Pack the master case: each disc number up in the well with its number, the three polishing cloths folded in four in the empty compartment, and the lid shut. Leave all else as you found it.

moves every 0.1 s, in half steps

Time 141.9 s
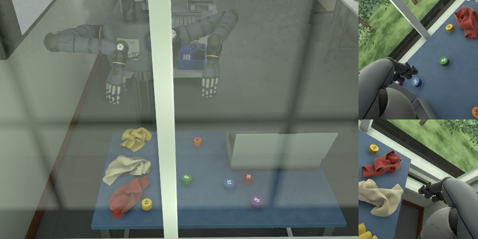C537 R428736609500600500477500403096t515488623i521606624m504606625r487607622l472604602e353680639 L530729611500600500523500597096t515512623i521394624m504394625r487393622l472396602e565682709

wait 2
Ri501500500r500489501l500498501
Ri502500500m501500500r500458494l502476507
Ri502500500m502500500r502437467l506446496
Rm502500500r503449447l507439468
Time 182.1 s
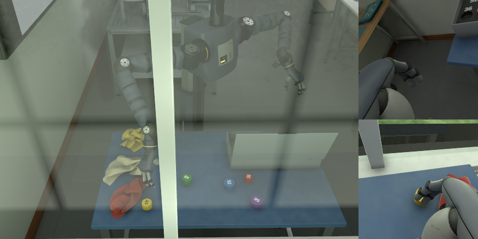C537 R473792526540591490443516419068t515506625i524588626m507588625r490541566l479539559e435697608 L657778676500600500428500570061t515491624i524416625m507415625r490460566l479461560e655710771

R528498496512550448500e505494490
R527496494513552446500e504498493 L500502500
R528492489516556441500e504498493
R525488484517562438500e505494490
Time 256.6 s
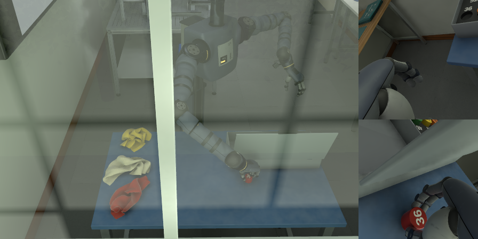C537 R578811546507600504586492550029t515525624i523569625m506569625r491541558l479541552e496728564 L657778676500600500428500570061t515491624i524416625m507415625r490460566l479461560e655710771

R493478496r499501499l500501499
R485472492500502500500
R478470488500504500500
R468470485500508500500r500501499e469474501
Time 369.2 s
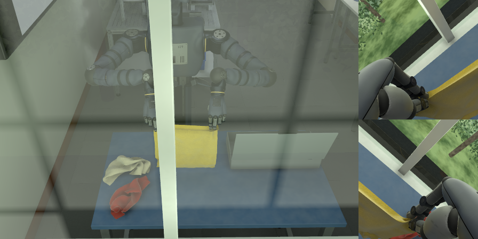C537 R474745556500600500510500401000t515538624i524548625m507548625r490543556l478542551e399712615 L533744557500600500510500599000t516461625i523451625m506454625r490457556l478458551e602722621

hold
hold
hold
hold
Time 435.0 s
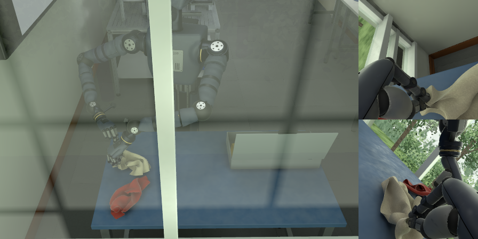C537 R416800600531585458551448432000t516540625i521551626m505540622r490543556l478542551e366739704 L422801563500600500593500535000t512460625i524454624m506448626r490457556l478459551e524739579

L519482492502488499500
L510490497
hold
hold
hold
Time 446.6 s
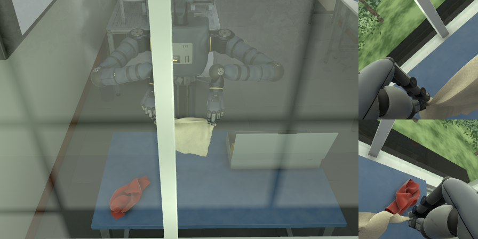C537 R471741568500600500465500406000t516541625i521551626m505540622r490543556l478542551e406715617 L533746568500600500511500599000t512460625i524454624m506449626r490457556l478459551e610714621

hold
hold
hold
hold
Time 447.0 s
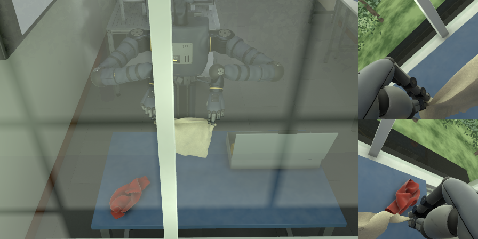C537 R471741568500600500465500406000t516541625i521551626m505540622r490543556l478542551e406715617 L533746568500600500511500599000t512460625i524454624m506449626r490457556l478459551e610714621

hold
hold
hold
hold
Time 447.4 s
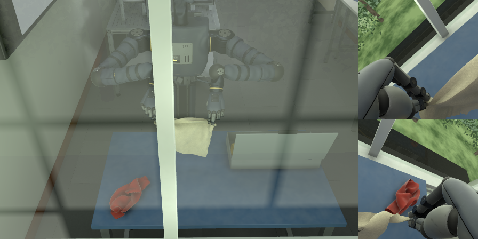C537 R471741568500600500465500406000t516541625i521551626m505540622r490543556l478542551e406715617 L533746568500600500511500599000t512460625i524454624m506449626r490457556l478459551e610714621

hold
hold
hold
hold
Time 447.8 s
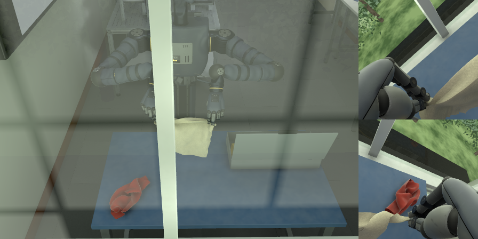C537 R471741568500600500465500406000t516541625i521551626m505540622r490543556l478542551e406715617 L533746568500600500511500599000t512460625i524454624m506449626r490457556l478459551e610714621

hold
hold
hold
hold
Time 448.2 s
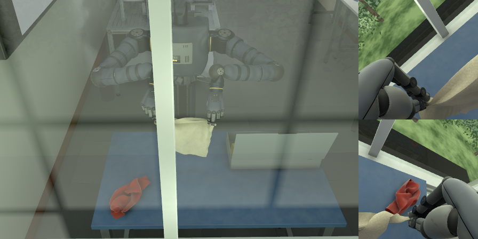C537 R471741568500600500465500406000t516541625i521551626m505540622r490543556l478542551e406715617 L533746568500600500511500599000t512460625i524454624m506449626r490457556l478459551e610714621

hold
hold
hold
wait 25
R501500502494492502500e489490505
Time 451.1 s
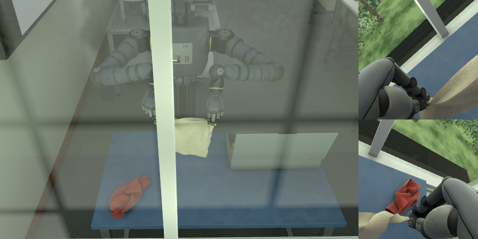C537 R471741568500600500465500406000t516541625i521551626m505540622r490543556l478542551e406715617 L533746568500600500511500599000t512460625i524454624m506449626r490457556l478459551e610714621

R501500502489484503500e478476509
R499500504485476505500
R499500504481470506500
R499498504476464509500
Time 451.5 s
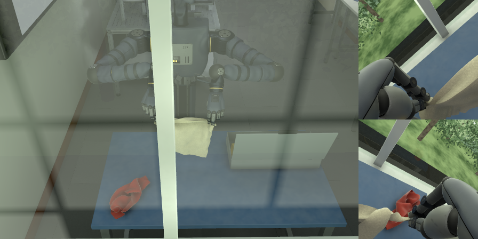C537 R471741568497599488481488402000t516541625i521551626m505540622r490543556l478542551e400713620 L533746568500600500511500599000t512460625i524454624m506449626r490457556l478459551e610715621

R500502506472460512500
R500502506471458515500
R502502506469458516500
R501502504470460517500
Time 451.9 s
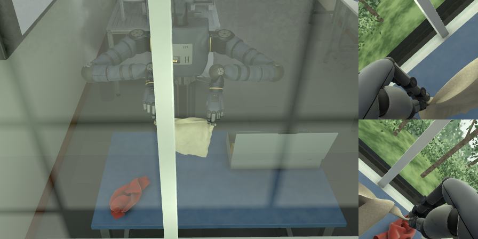C537 R471741568494594466513467407000t516541625i521551626m505540622r490543556l478542551e392714626 L533746568500600500511500599000t512460625i524454624m506449626r490457556l478459551e610714621

R499502504471460521500
R500502506471462523500
R499504504470464524500
R499504504470466526500
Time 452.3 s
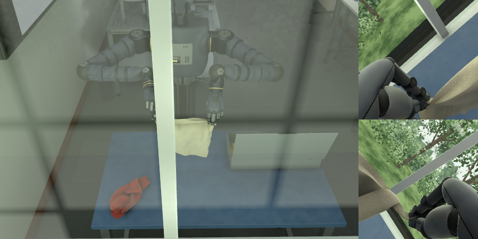C537 R471741569492582444545453424000t516542625i521551626m505540622r490543556l478542551e385716633 L533746568500600500511500599000t512460625i524454624m506449626r490457556l478459551e610714621

R499504504469466528500 L500500500
R499504502469468530500
R497506503469468530500
R497506503469470530500
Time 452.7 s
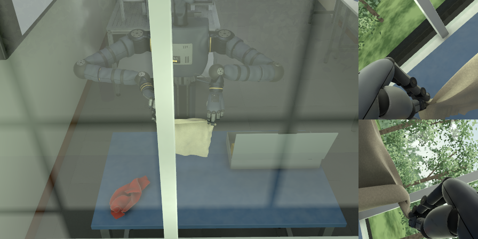C537 R471741569492565425571451450000t516542625i521551626m505540622r490543556l478542551e380717640 L533746568500600500511500599000t512460625i524454624m506449626r490457556l478459551e610715621

R497506503468472533500e483498526
R496504501468474533500
R496506501469474535500
R496508499469474535500t503530486
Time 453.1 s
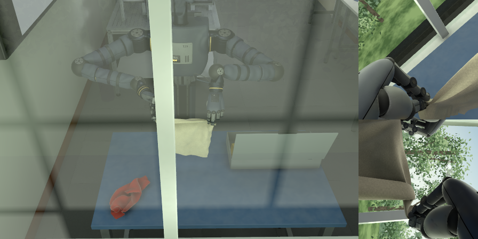C537 R471741569496544410589462477000t516542625i521551626m505540622r490543556l478542551e376717645 L533746568500600500511500599000t512460625i524454624m506449626r490457556l478459551e610714621

R495504497469476535500
R493506498467478537500
R496506499467478537500
R493506498469478536500
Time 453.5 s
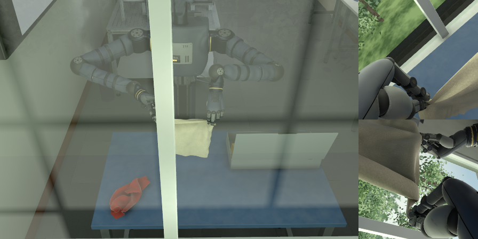C537 R471741569504521402599484501000t516542625i521552626m505540622r490543556l478542551e374717648 L533746568500600500511500599000t512460625i524454624m506449626r490457556l478459551e610714621

R493504496469478536500e491492513
R493504496467478537500
R493504496467478537500
R493504496467480537500
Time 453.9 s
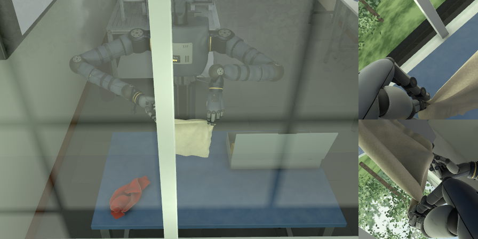C537 R471741569519500402597513518000t516543625i521552626m505540622r490543556l478542551e372717651 L533746568500600500511500599000t512460625i524454624m506449626r490457556l478459551e610714621

R492502494467480535500
R492502494467480537500
R492502494467480537500
R492500494467478537500
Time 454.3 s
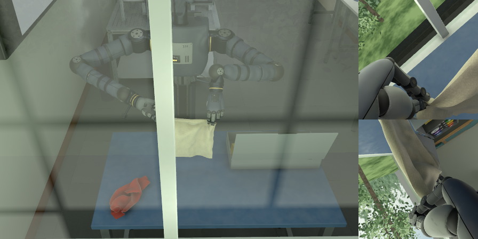C537 R471741569534485407588540525000t516545624i521550626m505540622r490543556l478542551e372720654 L533746568500600500511500599000t512460625i524454624m506449626r490457556l478459551e610714621

R493504496469478536500i498484493
R493502496469480536500
R494500495467480537500
R496500495467478537500t499499500i501500499m501510503r500499503l501499503
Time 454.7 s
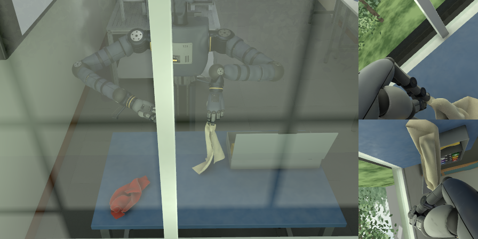C537 R470742569553476419569568525000t516545624i523551626m505540622r490543556l478542551e372728657 L533746568500600500511500599000t512460625i524454624m506449626r490457556l478459551e610714621

R497500497469478536500i501500500r500498506l501498505
R497498497471478536500r500498507l501498506
R497496497472476538500t500516494i497489496m500499500r500499501l500500502
R496498495470476538500t499512495i497490496m500499500r500500497l500501498
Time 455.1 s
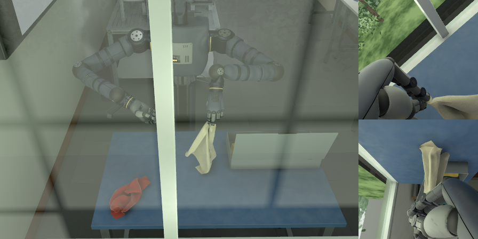C537 R470741569575477438540591514000t517546624i524553626m506545622r490541562l479540556e373727655 L533746568500600500511500599000t512460625i524454624m506449626r490457556l478459551e610714621

R496498495470478538500t499503499i499494498m500503502r500500497l501501498
R496496495472478538500t498498500i500497499m500506503r500501498l500501498
R499496496472476538500r500500501l500500501
R499496496472474538500r500500502l500499502
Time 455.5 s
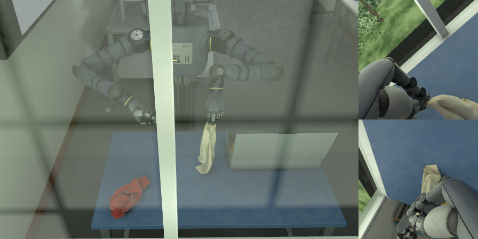C537 R470741568589488457512599497000t517545624i525553626m505545623r490542559l478541554e374725652 L533746568500600500511500599000t512460625i524454624m506449626r490457556l478459551e610714621

R499496496474476537500t499500499i499496499m500504502r500499503
R499496496474476537500
R499494496474474539500t499501499
R499494496474474539500m500504502r500500499
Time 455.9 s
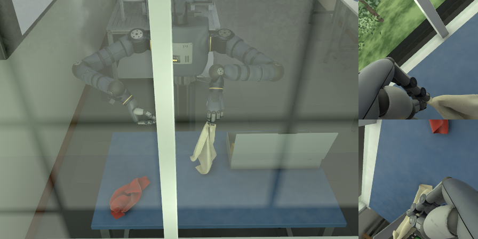C537 R470741568596505473489597479000t517545623i525553626m505545623r490541562l478540556e376722647 L533746568500600500511500599000t512460625i524454624m506449626r490457556l478459551e610714621

R501494496474476539500l501500499
R501496498476476539500
R502494499477474540500
R501492498477474540500
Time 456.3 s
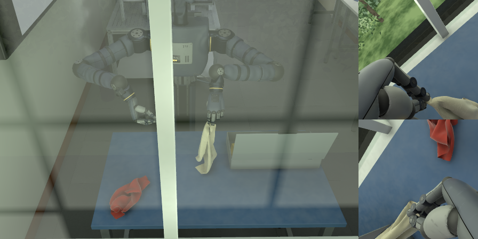C537 R470741568594533490466582455000t517545623i525553626m505545622r490541561l479540555e378718642 L533746568500600500511500599000t512460625i524454624m506449626r490457556l478459551e610714621

R504492499479474540500m499505503
R504494499479474542500
R506494498479474542500
R506494498482474543500
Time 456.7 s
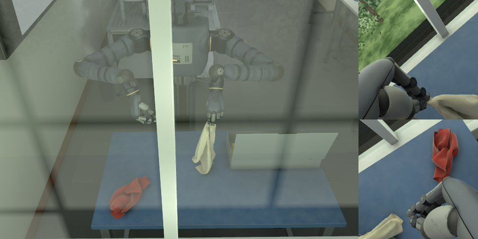C537 R470741568581559500455561435000t516545623i525552626m504548624r490541561l479540555e382713636 L533746568500600500511500599000t512460625i524454624m506449626r490457556l478459551e610714621

R506494498482474543500m500502501
R506496498482474543500t500501499
R506496500484476544500
R507496502486478544500
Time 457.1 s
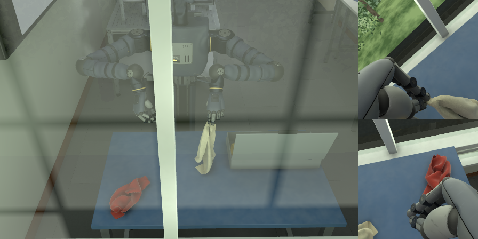C537 R470741568561579503453539421000t516544623i525552626m504549625r490541561l479540555e387707630 L533746568500600500511500599000t512460625i524454624m506449626r490457556l478459551e610714621

R507496502487476546500
R509496502487478548500m501500500
R508496500489480547500e539458470
R508498500492482544500e539464471
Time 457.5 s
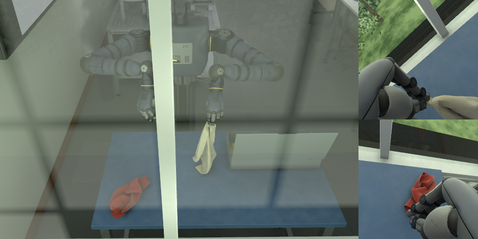C537 R471741568525597502459512410000t516544623i525552626m505549625r490541561l479540555e395700623 L533746568500600500511500599000t512460625i524454624m506449626r490457556l478459551e610714621

R506498500495486539500
R505500503497490530500
R502500501498494521500
R502500499498498513500
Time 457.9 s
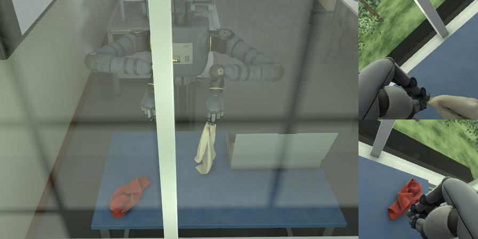C537 R471741568504600500465501406000t516544623i525552626m505549625r490541561l479540555e402696619 L533746568500600500511500599000t512460625i524454624m506449626r490457556l478459551e610714621

R500500500499500504500
hold
hold
hold
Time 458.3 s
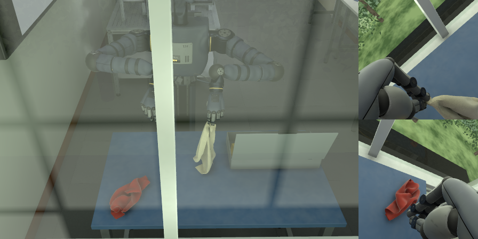C537 R471741568500600500465500406000t516544623i525552626m505549625r490541561l479540555e403695618 L533746568500600500511500599000t512460625i524454624m506449626r490457556l478459551e610714621

Rt500503500
hold
hold
hold
Rt500502499r500501500
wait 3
R501500502
R503502503501500498500
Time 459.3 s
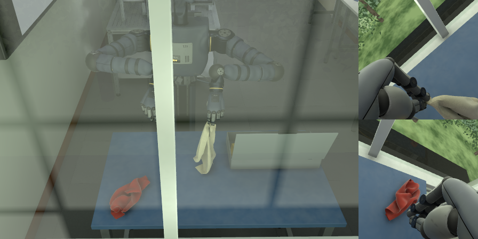C537 R471741568500600500465500406000t517544623i525552626m505549625r490541561l479540555e403695618 L533746568500600500511500599000t512460625i524454624m506449626r490457556l478459551e610714621

R508508506505500494500
R514514511509502489500e498502501
R519518515512502484500m500499499e495498504
R523520520514504477500e493504504
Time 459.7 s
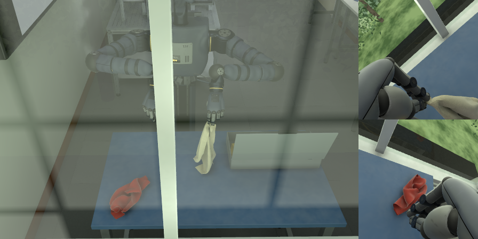C537 R474743570508600505464508407000t517544623i525552626m505549625r490541561l479540555e402696619 L533746568500600500511500599000t512460625i524454624m506449626r490457556l478459551e610714621

R531522526519506473500e494510502
R536522531524508468500e491508505
R543522537528512462500e491514505
R548516540531516457500e491516505
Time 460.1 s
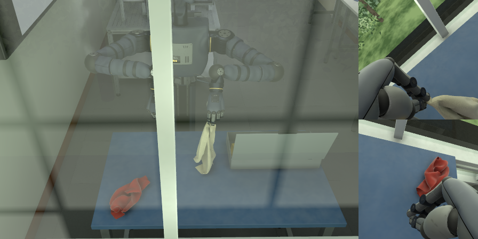C537 R482748578531593521463532413000t517544623i525552626m505549624r490541561l479540555e401698619 L533746568500600501511499599000t512460625i524454624m506449626r490457556l478459551e610714621

R553510543536518454500e491514505
R556506546541522450500e488514508 Le500496500
R559494545545528449500e488514508 Le502498499
R560482540549532448500e486518510
